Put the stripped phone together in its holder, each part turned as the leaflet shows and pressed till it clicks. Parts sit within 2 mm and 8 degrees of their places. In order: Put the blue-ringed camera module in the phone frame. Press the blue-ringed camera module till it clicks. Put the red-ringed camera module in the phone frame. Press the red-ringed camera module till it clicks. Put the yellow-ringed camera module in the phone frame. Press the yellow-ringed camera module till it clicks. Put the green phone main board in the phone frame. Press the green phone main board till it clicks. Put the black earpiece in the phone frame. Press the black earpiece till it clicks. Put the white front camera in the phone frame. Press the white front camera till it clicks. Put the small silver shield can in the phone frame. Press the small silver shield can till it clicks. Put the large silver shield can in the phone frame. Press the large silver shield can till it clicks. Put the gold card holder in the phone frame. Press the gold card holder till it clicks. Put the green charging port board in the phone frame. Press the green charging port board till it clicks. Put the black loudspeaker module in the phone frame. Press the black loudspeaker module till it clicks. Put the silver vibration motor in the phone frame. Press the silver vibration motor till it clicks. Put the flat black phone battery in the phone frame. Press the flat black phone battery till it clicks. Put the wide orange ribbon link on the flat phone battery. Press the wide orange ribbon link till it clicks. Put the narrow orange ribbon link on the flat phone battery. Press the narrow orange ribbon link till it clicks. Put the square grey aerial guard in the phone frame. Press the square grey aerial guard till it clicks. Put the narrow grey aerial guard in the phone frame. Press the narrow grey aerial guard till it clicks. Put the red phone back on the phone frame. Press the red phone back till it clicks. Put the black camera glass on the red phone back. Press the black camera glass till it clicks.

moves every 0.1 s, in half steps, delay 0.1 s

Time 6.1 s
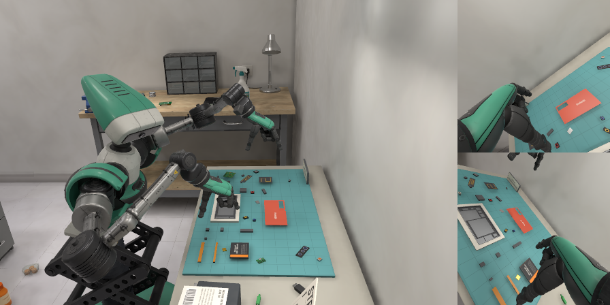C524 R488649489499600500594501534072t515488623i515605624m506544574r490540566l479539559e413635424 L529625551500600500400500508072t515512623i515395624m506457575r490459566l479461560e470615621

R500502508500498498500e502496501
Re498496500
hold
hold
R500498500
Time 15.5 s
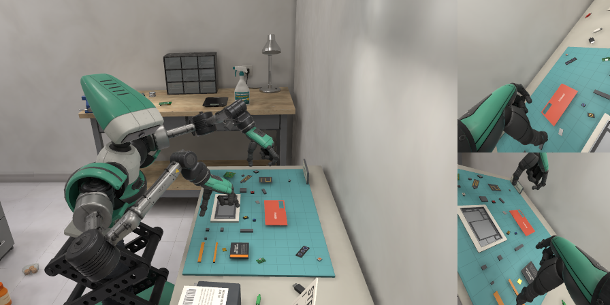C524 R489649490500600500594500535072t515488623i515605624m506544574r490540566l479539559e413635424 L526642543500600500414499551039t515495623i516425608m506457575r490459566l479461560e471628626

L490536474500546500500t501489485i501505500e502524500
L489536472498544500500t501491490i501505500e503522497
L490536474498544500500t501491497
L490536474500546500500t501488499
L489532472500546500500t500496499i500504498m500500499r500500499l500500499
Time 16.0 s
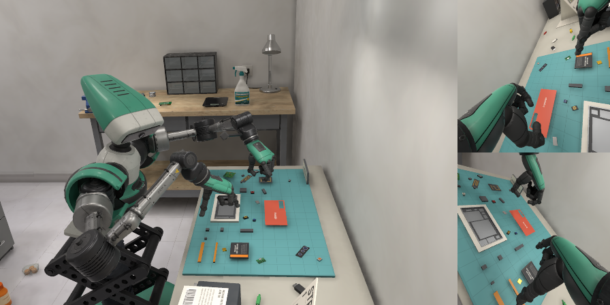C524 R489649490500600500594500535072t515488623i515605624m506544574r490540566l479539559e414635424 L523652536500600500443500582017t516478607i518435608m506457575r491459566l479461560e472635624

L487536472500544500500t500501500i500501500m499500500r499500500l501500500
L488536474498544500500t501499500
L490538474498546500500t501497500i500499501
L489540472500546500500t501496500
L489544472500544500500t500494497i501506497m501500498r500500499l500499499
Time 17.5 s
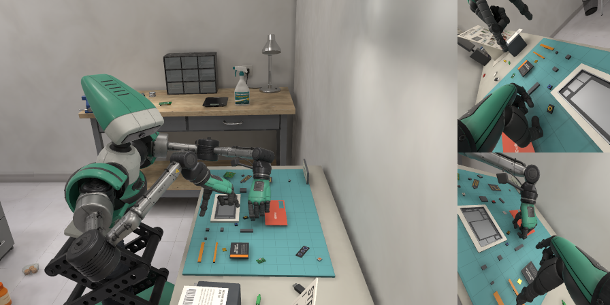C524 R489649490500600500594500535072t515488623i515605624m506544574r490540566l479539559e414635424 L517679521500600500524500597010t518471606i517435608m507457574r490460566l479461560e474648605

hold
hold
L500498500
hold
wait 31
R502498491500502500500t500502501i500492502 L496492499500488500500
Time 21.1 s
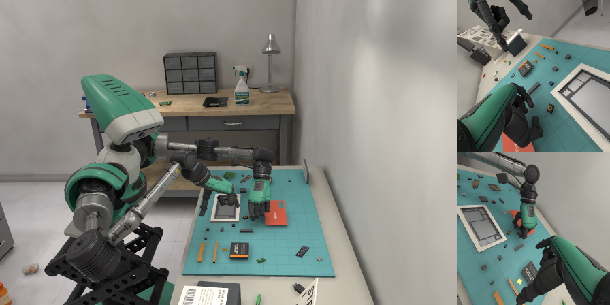C524 R489649490500600500594500535072t515488623i515605624m506544574r490540566l479539559e414635424 L517679521500600500524500597010t518471606i517435608m507457574r490460566l479461560e474648605

R506498482500504500500t500507502i500487502 L489486496500476500500
R510496471500506500500t500512501i500484497 L483486496500460500500
R514498462500506500500t500513500i500488493 L480490494500448500500
R516498455500508500500t500509500i500490486 L478492493500440500500
R516498453500508500500i501489486 L475494491500436500500e496486536
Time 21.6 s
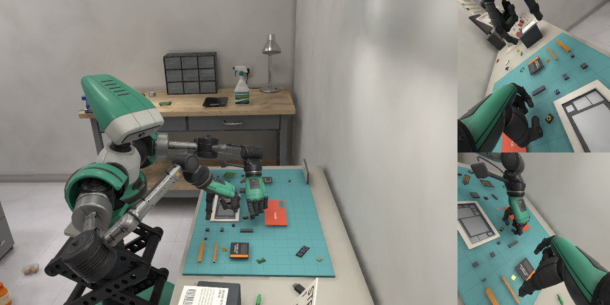C524 R492648481500600500595500530045t515503625i515583617m506544574r490540566l479539559e411635423 L513676519500600501484499599010t518471606i517435608m507457574r490460566l479461560e473648615

R516498453500510500500t500503496i501490490 L473496492500436500500
R516500455500510500500t500507490i501490496 L473496492500436500500
R518500453500508500500t501512483i501494499 L475500491500436500500
R518500453500508500500t501510485i501496500 L477498491500436500500
R518500453500510500500t501509491 L475500491500436500500
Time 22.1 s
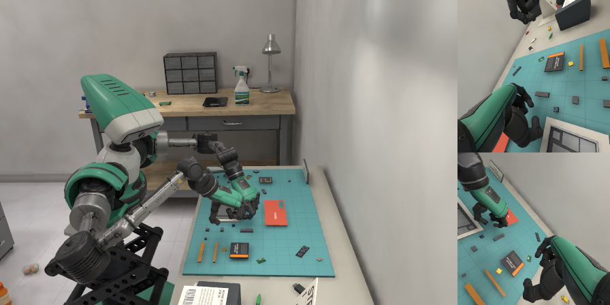C524 R496648468500600500598500522026t516516609i517570608m506544574r490540566l479539559e407635423 L506676517500600501431499572010t518471606i517435608m507457574r490460566l479461560e473644617

R516498453500510498500t501509497i500499500 L473500492500434500500
R516498453500508498500t500504499i501495498m500500499r500500499l500500499 L473500492500434500500e506484455
R516500455500508500500t500499500i499500500m500499500r499500500l500499500 L475502491500436500500e505484450
R517500457498508500500t500501500i500501500m500500501r499500500 L478504493500442502500
R514500462498508500500t500506499i500496499m500500499r500500499l500500499 L480506492500448502500
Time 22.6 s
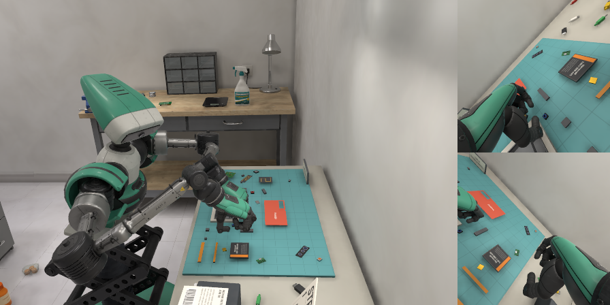C524 R501648456500600500599500514019t517521606i517568607m506543574r490540566l479539559e406635422 L500676515500600500402500522010t518471606i517435608m507457574r490460566l479461560e475641606

R512500471500506500500t501513496i502489495m500500497r501500497l500500498 L485508495502458501500
R508498480500504498500t500501500i500500501m500500501r501500500l500500501 L487508497502468500500e500486467
R504498489i499506502m500500502r500500501 L491508498502482500500e500480482
R503498493500502500500 L498508499500492500500e500484492
L498504500
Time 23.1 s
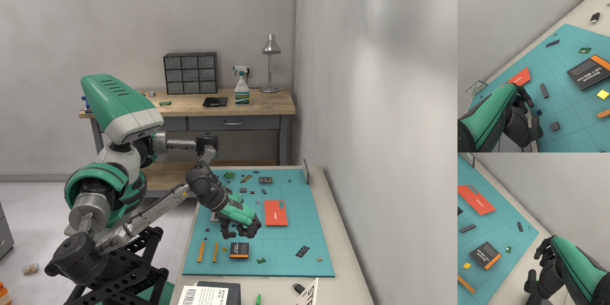C524 R503648450500600500600500510015t517526606i517568607m506543574r490540566l478539560e406635422 L497678514500600500400500496010t518471606i517435608m507457574r490460566l479461560e475639599

R500500500 L498504500
L500500500
hold
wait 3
L502504500500498502500
L504508499
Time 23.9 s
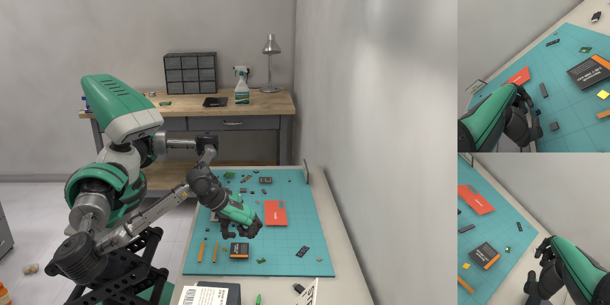C524 R503648450500600500600500510016t517525606i517569607m506543574r490540566l478539560e407635422 L497679514500600500400500496010t518471606i517435608m507457574r490460566l479461560e475639598

L504510499502498500500
L502510500
L498510500
L498508500
L500506500
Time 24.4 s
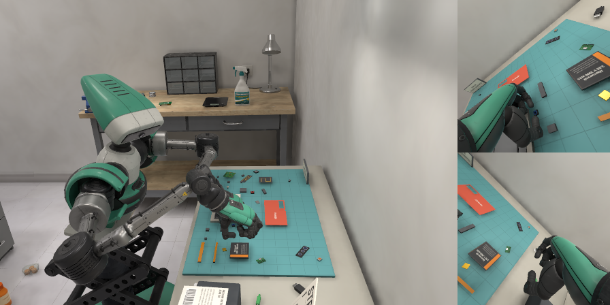C524 R503648450500600500600500510016t517525606i517569607m506543574r490540566l478539560e407635422 L498682514499600501400499495010t518471606i517435608m507457574r490460566l479461560e474640598

L500506500
L500508500
L500506500
L498498500
hold
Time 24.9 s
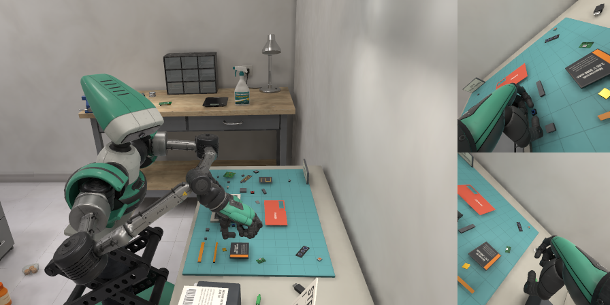C524 R503648450500600500600500510016t517525606i517569607m506543574r490540566l478539560e407635423 L498683514500600501400500495010t518471606i518436607m507457574r490460566l479461560e474641598

hold
hold
hold
hold
Li500501500
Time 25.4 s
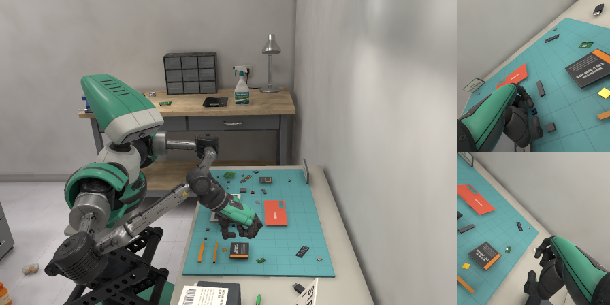C524 R503648450500600500600500510016t517525606i517569607m506543574r490540566l478539560e407635422 L498683514499600501400499495010t518471606i517435608m507457574r490460566l479461560e474641598

Lt500495500i501505500
hold
Li501505500
Lt500498500i500505500
Li500505500
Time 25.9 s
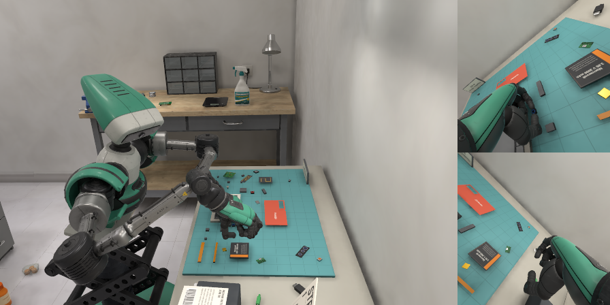C524 R503648450500600500600500510016t517525606i517569607m506543574r490540566l478539560e407635422 L498683514499600501400499495002t518466606i519442608m507457574r490460566l479461560e474641598

Lt500498500i500505500
L500500500t500501499i500501499
L500502500t501498498i501503498m500500498r500500499l500499499
Li501503497m500500497r500500497l501500497
Lt500496498m500500497l501500497
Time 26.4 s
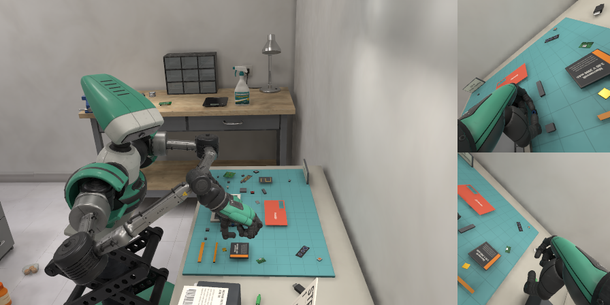C524 R503648450500600500600500510016t517525606i517569607m506543574r490540566l478539560e407635423 L498683514499600501400499495001t518466606i519444608m507457572r490460565l479461558e474641598

Lt500496499i501504499m500500497r500500497l501500497
L500502500i501505498m500500497r500500497
Lt500495498i501506497m500500497l500499498
Lt500494498i500507497m500500497r500500497l500499498
hold
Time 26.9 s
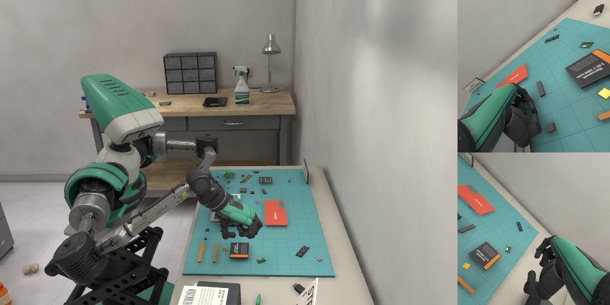C524 R503648450500600500600500510016t517525606i517569607m506543574r490540566l478539560e407635422 L498683514500600501400500495000t518466606i519444608m507457568r490460560l479460554e474641598

Li501507497m500500497r500499497l500499498
hold
hold
L499494502m500499498r500499498l500499498
L499486502500502500500
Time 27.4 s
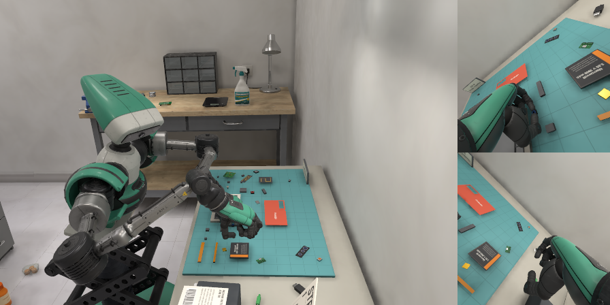C524 R503648450500600500600500510016t517525606i517569607m506543574r490540566l478539560e407635422 L498683514499600501400499495001t518466606i518444608m507456564r490459557l478459552e474641598

L500474510500512500500
L501466520500526500500m500499499r500498499
L502470536498542500500
L503480547498554500500
L502488553500562500500e488502604
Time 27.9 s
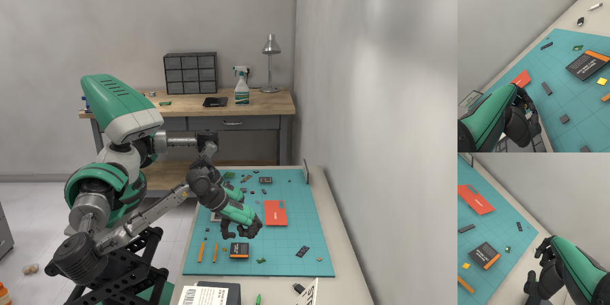C524 R503648450500600500600500510016t517525606i517569607m506543574r490540566l478539560e407635422 L498676521500600500403500524001t518466607i518444609m507455563r490457556l478458551e474639612

L501492557500568500500e479504604
L501494557500568500500e473510601
L503498557500568500500e468514590
L503498557500568502500
L503500557499568502500
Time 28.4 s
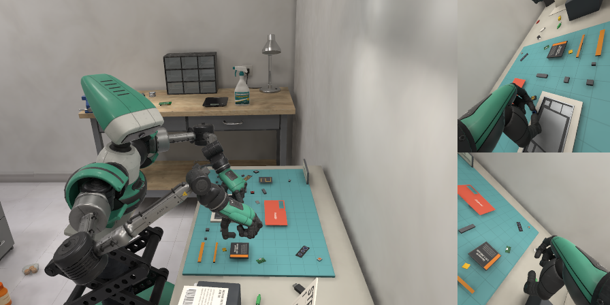C524 R503648450500600500600500510016t517525606i517569607m506543574r490540566l478539560e407635423 L499675536500600501437499577001t518466607i518444609m507455563r490457555l478458551e467641637

L503502557499568502500
L503504557500568500500
L504506550500564500500
L503508547499556502500
L502510536500544502500
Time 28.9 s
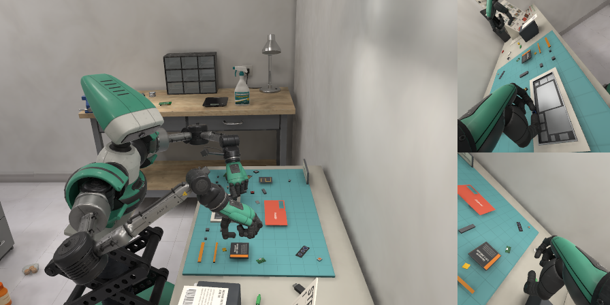C524 R503648450500600500600500510016t517525606i517569607m506543574r490540566l478539560e407635423 L499676551501600500491500600001t518466607i518444609m507455563r490457555l478458551e461646647

L502512526500532502500
L499514515500520502500
L499514506
hold
hold
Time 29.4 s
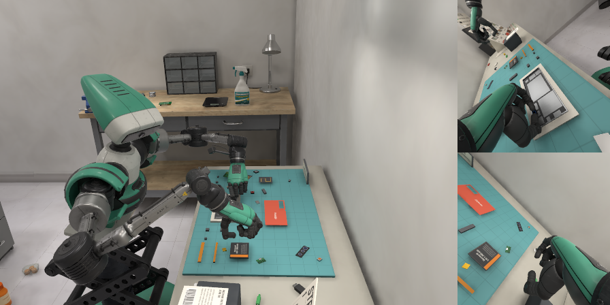C524 R503648450500600500600500510016t517525606i517569607m506543574r490540566l478539560e407635422 L500679554500600500508500600001t518466607i518444609m507455563r490457555l478458551e460648647

hold
L500500500
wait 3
L500502498
L501506496502502500500
L501508496
L500508498e500496502
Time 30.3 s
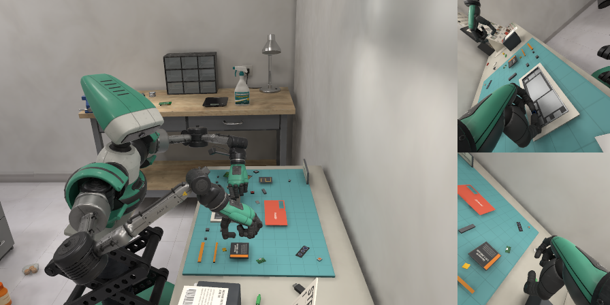C524 R503648450500600500600500510016t517525606i517569607m506543574r490540566l478539560e407635422 L500680554500600501508499600001t518466607i518444609m507455563r490457555l478458551e461648646

L500508500
L500506502
hold
L498504500
L500504500
